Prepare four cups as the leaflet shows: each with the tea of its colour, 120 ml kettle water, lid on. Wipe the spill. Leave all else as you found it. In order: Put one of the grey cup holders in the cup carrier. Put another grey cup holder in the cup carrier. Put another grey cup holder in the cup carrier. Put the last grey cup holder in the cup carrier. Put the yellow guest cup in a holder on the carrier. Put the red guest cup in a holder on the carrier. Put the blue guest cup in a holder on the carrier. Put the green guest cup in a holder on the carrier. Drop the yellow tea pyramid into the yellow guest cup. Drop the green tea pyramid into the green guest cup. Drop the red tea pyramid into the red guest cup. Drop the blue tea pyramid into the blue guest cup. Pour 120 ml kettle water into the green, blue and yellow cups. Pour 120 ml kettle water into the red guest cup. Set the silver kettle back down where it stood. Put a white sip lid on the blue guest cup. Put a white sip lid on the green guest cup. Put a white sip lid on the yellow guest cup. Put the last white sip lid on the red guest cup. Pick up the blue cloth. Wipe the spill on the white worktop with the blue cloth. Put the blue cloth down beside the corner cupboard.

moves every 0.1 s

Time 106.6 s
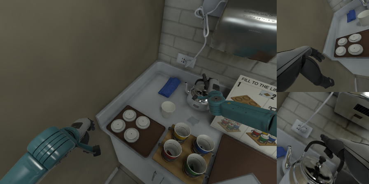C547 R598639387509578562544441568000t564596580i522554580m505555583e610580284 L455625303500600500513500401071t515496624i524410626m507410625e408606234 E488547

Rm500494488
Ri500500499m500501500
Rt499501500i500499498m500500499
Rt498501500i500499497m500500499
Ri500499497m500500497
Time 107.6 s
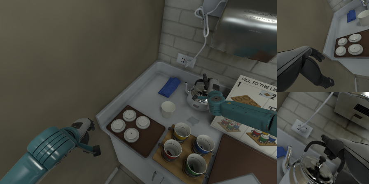C547 R598640387509578562544441568000t560598579i522552574m505551570e610580284 L455625303500600500513500401071t515496624i524410626m507410625e408606234 E488547

Rt496502499i500499496m500500496
Rt495502499i500499496m500500496
Rt497501500i500499496m500500496
R500498500t498500500i500500496m500500496
R499492500t499500500i500500496
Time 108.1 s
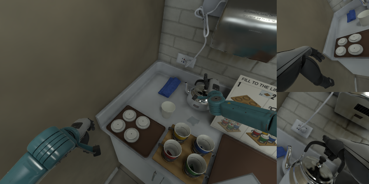C547 R598640387509578562544441568000t555600578i522550570m505549566e609580284 L455625303500600500513500401071t515496624i524410626m507410625e408606234 E488547

R498484500i500500496m500501496
R495477499m500501496
R493473497i501500496
R488470492m500501497
R484471489t499500500i500500496m500501497
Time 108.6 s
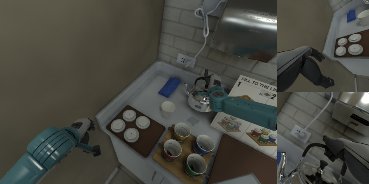C547 R595630385509578562544441568000t555600578i523547567m505548562e613576282 L455625303500600500513500401071t515496624i524410626m507410625e408606234 E488547

R480475484i500500496m500501497
R476478480m500501497e508490498
R475478478i500500496m500501496e506491499
R475478477e504493499
R475478478i500501496m500501497e503496499
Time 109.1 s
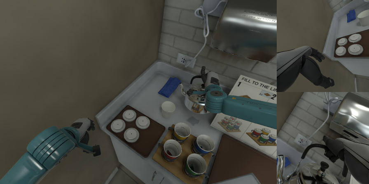C547 R583619376509578562544441567000t554600578i522545563m505546558e617572281 L455625303500600500513500401071t515496624i524410626m507410625e408606234 E488547

R474479478i501501496m500501497e501498501
R474478479m500502497e499499502
R475478479i500501496m500502497e498500502
R475479479i500501496m500502497e496502504
R476481479m500502497e495503505
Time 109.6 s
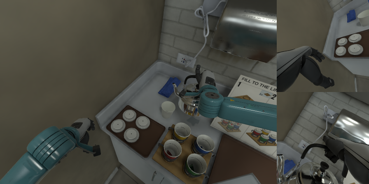C547 R571609366509577563544440567000t554600578i522543561m505545556e617572281 L455625303500600500513500401071t515496624i524410626m507410625e408606234 E488547

R480483483i500501496m500502497e495502505
R486487488m500502497
R492492494
hold
hold
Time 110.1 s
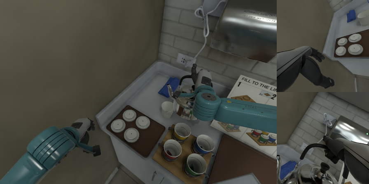C547 R563604359509577563544440567000t554600578i522542558m505544553e615574283 L455625303500600500513500401071t515496624i524410626m507410625e408606234 E488547

R500498499
R500498499498500500500
hold
hold
hold
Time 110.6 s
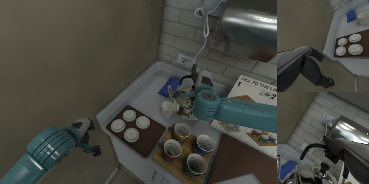C547 R564604359509578562544441568000t554600578i522542558m505544553e615574283 L455625303500600500513500401071t515496624i524410626m507410625e408606234 E488547

R500497498498500501500
hold
hold
R499498499
hold
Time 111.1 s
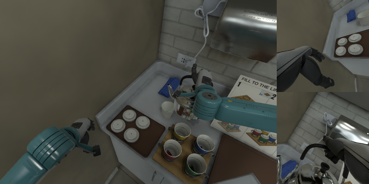C547 R564604359509578562544442568000t554600578i522542558m505544553e615573283 L455625303500600500513500401071t515496624i524410626m507410625e408606234 E488547

hold
hold
hold
hold
hold
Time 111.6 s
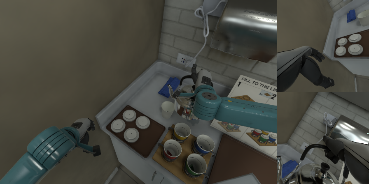C547 R564604359509578562544442568000t554600578i522542558m505544553e615573283 L455625303500600500513500401071t515496624i524410626m507410625e408606234 E488547

B499500499
B493501491
B483502477
R500497497499500500500 B471505461
R501496495 B461507447
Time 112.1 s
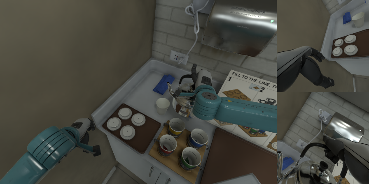C548 R564604359509579561544442568000t554600578i522542558m505544553e615573282 L455625303500600500513500401071t515496624i524410626m507410625e408606233 E488547

B453509438
B449510433
B449510432
B453509435
B459508443
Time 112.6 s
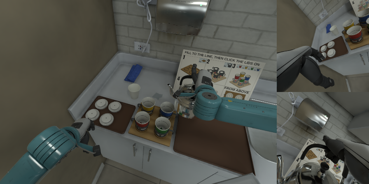C547 R564604359509578561544442568000t554600578i522542558m505544553e616573278 L454625303500600500513500401071t515496624i524410626m507410625e408606234 E488547

B467506455
B478504470
B490502486
hold
hold
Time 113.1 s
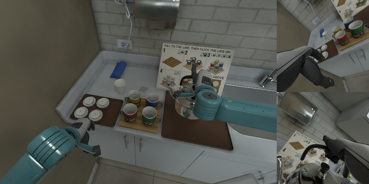C547 R564604359509578561544442568000t554600578i522542558m505544553e615573283 L455625303500600500513500401071t515496624i524410626m507410625e408606234 E488547

hold
hold
hold
hold
hold
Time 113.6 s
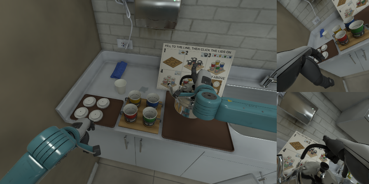C547 R564604359509578561544442568000t554600578i522542558m505544553e615573283 L455625303500600500513500401071t515496624i524410626m507410625e408606234 E488547

hold
hold
hold
R497497500500495499500
R494497501501490498500
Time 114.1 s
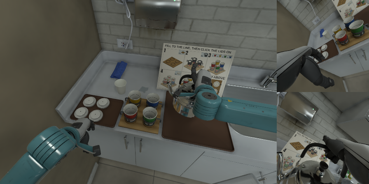C547 R563604360508578562542441569000t554600578i522542558m505544553e615573282 L455625303500600500513500401071t515496624i524410626m507410625e408606233 E488547

R493497501502488498500
R492497502502487498500
R491497503502486498500
R491497503501486498500
R490498502500486499500
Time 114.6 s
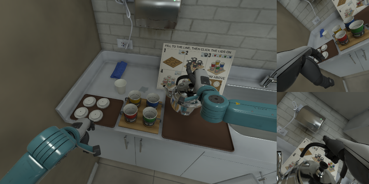C547 R559603361498575566524436573000t554600578i522542558m505544553e619569279 L455625303500600500513500401071t515496624i524410626m507410625e408606234 E488547

R489499502499486499500
R488499502499485499500
R488498503499485499500
R488499503499486499500
R488499503499486499500
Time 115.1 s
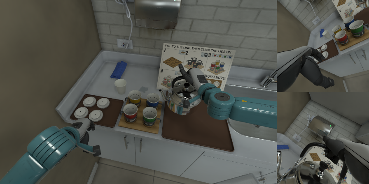C547 R552604363481575563501436577000t554600578i522542558m505544553e622566278 L455625303500600500513500401071t515496624i524410626m507410625e408606234 E488547

R487500503499486499500
R486500502500486499500
R485500501500486499500e499496504
R485501501500487498500e498497505
R488502500500491493500e496499507
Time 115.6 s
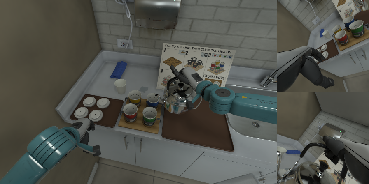C547 R543605365468575558481435574000t554600578i522542558m505544553e621565279 L455625303500600500513500401071t515496624i524410626m507410625e408606234 E488547

R491504498501496489500e494501508
R493504496503499487500e494502508
R493505496503500487500e493503508
R494504497503500488500e494503507
R495502497502500491500e495502505
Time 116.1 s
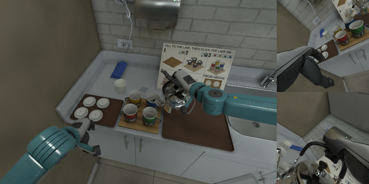C547 R540609364480577560466437570000t554600578i522542558m505544553e618567283 L455624303500600500513500401071t515496624i524410626m507410625e408606234 E488547

R498500497501500494500t503499500e498501502
Rt506498501
Rt508497501
Rt509496502
Rt506497501
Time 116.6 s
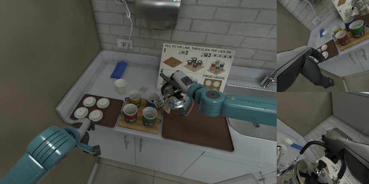C547 R539609364485577562462438568000t561597579i522542558m505544553e618568283 L455625303500600500513500401071t515496624i524410626m507410625e408606234 E488547

hold
hold
hold
hold
R500498499
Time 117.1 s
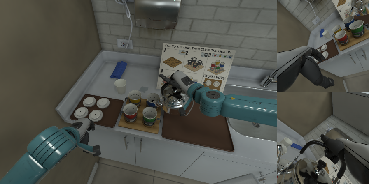C547 R539609364485577562462438568000t564596580i522542558m505544553e618567283 L455625303500600500513500401071t515496624i524410626m507410625e408606234 E488547

hold
hold
hold
hold
hold
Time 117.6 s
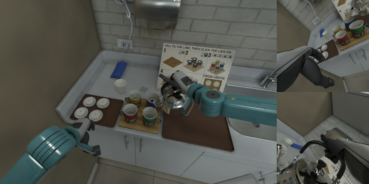C547 R539609364485577562462438568000t564596580i522542558m505544553e618568283 L455625303500600500513500401071t515496624i524410626m507410625e408606234 E488547

hold
hold
hold
hold
hold
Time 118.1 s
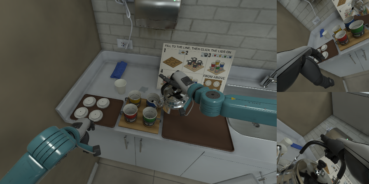C547 R539609364485577562462438568000t564596580i522542558m505544553e618568283 L455625303500600500513500401071t515496624i524410626m507410625e408606234 E488547

hold
hold
hold
hold
hold
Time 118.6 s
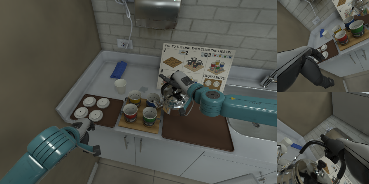C547 R539609364485577562462438568000t564596580i522542558m505544553e618568283 L455625303500600500513500401071t515496624i524410626m507410625e408606234 E488547

hold
hold
hold
hold
hold
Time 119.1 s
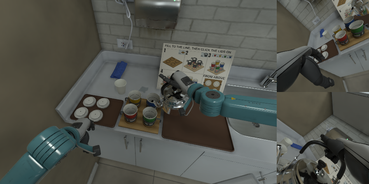C547 R539609364485577562462438568000t564596580i522542558m505544553e618568283 L455625303500600500513500401071t515496624i524410626m507410625e408606234 E488547

R500499499500500496500
R499501498501501492500
R498502497502501490500
R498502497502501489500
R499502498503501489500e495501506
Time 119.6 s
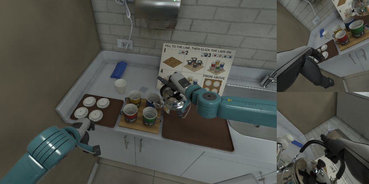C547 R539611363495576565455441567000t564596579i522542558m505544553e616569284 L455625303500600500513500401071t515496624i524410626m507410625e408606234 E488547

R499503498503501489500
R498503498503501490500
R498502498503500490500
R499502497503500490500
R499502497502500492500
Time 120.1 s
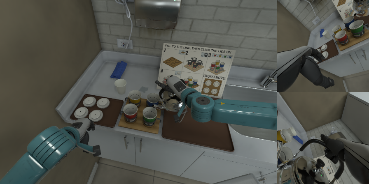C547 R539613363507572569447444564000t564596579i522542558m505544553e613571286 L455625303500600500513500401071t515496624i524410626m507410625e408606234 E488547

R499500498501500495500
hold
hold
hold
hold
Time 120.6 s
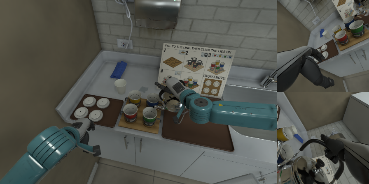C547 R539614363511570571444446563000t564596579i522542558m505544553e613572287 L455625303500600500513500401071t515496624i524410626m507410625e408606234 E488547

hold
hold
R498496498500500496500
R496494498501500494500
R496495498501500495500
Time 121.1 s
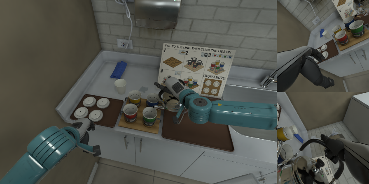C547 R538613362514569571442447562000t564596579i522542558m505544553e612572288 L455625303500600500513500401071t515496624i524410626m507410625e408606234 E488547

hold
hold
hold
hold
hold
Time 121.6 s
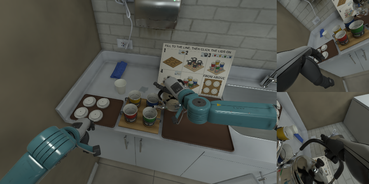C547 R538613362515568572441448562000t564596579i522542558m505544553e612572288 L455625303500600500513500401071t515496624i524410626m507410625e408606234 E488547

hold
hold
R497496498500500496500
R495494497501500494500
R496495498501500495500
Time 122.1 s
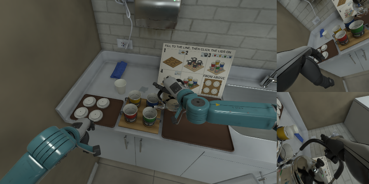C547 R537612362516567572440449561000t564596579i522542558m505544553e611572288 L455625303500600500513500401071t515496624i524410626m507410625e408606234 E488547

hold
hold
R500497499m500503499
hold
hold
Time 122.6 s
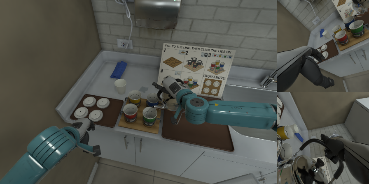C547 R537612362518566573439450561000t564596579i522542559m505544553e611572289 L455625303500600500513500401071t515496624i524410626m507410625e408606234 E488547

hold
hold
hold
hold
R497496498501500496500
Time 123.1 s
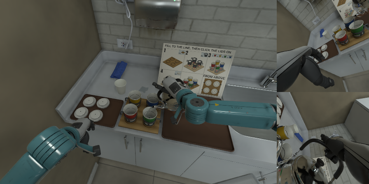C547 R537612362518566573439450561000t564596579i522542559m505544553e611572289 L455625303500600500513500401071t515496624i524410626m507410625e408606234 E488547

R494495497501500493500
R495495497e495499506
Re498498503
R500498499500500499500
hold
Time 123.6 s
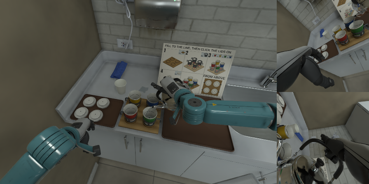C547 R536611362522564574436452560000t564596579i522542559m505544553e609573290 L455625303500600500513500401071t515496624i524410626m507410625e408606234 E488547

hold
hold
hold
hold
R499498499500500498500
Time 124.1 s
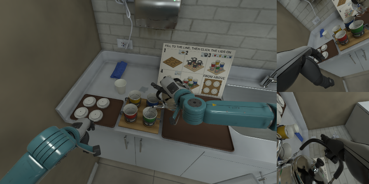C547 R536611362521564574436452560000t564596579i522542559m505544553e609573290 L455625303500600500513500401071t515496624i524410626m507410625e408606234 E488547

R498497499500500497500
hold
hold
hold
hold
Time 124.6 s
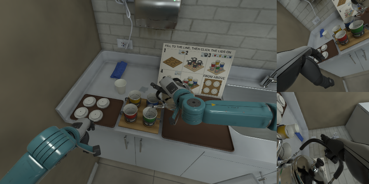C547 R535610362522563574435453560000t564596579i522542559m505544553e609573290 L455625303500600500513500401071t515496624i524410626m507410625e408606234 E488547

hold
hold
hold
R499498498500500498500
hold
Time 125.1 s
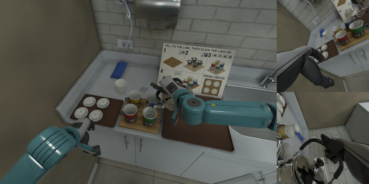C547 R535610362523563574435453560000t564596579i522542559m505544553e609573290 L455625303500600500513500401071t515496624i524410626m507410625e408606234 E488547

hold
hold
hold
hold
hold
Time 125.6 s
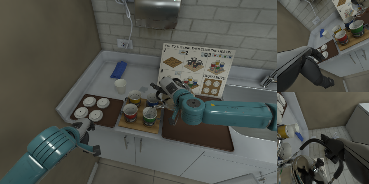C547 R535610361523563574435453560000t564596579i522542559m505544553e608573291 L455625303500600500513500401071t515496624i524410626m507410625e408606234 E488547

hold
hold
hold
hold
hold
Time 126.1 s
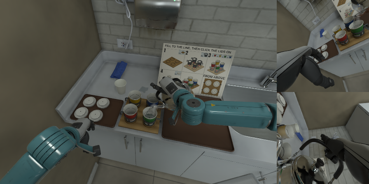C547 R535610361523563574435453560000t564596579i522542559m505544553e608573291 L455625303500600500513500401071t515496624i524410626m507410625e408606234 E488547

hold
hold
R499497499500500498500
R498497499500500497500
R498497499500500497500
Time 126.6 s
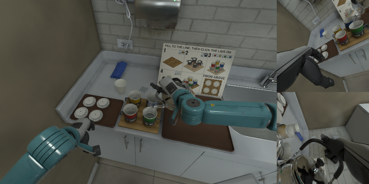C547 R535610361524562575434453560000t564596579i522542559m505544553e608573291 L455625303500600500513500401071t515496624i524410626m507410625e408606234 E488547

hold
hold
hold
hold
hold
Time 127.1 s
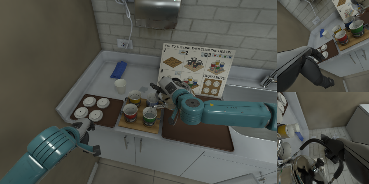C547 R535610361524562575434454559000t564596579i522542559m505544553e608573291 L455625303500600500513500401071t515496624i524410626m507410625e408606234 E488547

hold
R499498498500500498500
R498498498
R498498499500500498500
hold
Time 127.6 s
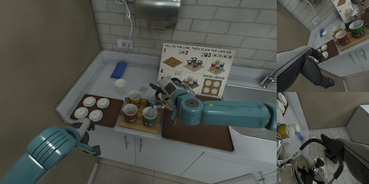C547 R534610361525561575434454559000t564596579i522542559m505544553e607574291 L455625303500600500513500401071t515496624i524410626m507410625e408606234 E488547

hold
hold
hold
hold
hold
